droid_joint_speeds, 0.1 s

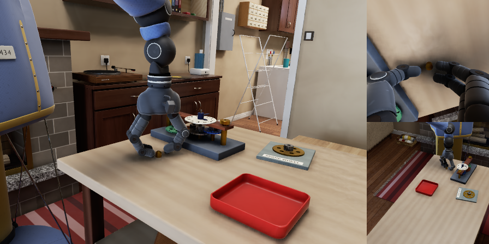R joints 121 31 -127 118 -61 14 -39, 673 -153 7, 0 0 -100, -86 -51 0, 27, tips 0 -26 158, 15 24 160, -15 22 160. Torso joints 512. Camera 845 -823 278, -15 95 -26, 98 17 4

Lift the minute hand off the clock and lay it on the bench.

[0.12, 0.02, 0.06, 0.00, -0.07, 0.15, -0.14, 0.84, 0.000, -0.011, 0.010, 0.000, -0.012, 0.004, 0.000, 0.000, 0.000, 0.000]
